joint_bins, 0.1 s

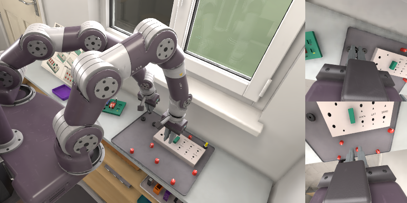R joints 18 21 33 99 0 27 -18, 403 -300 860, 0 0 -100, 0 -100 0, 14. L joints -38 49 22 67 -27 29 67, 525 -108 831, 34 2 -94, 11 -99 2, 9. Torso joints 675. Base. Camera -137 -519 1507, 66 41 -63, 60 -79 13

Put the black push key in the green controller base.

128 128 128 128 128 128 128 37 130 111 139 143 120 129 159 1 128 128 128 128
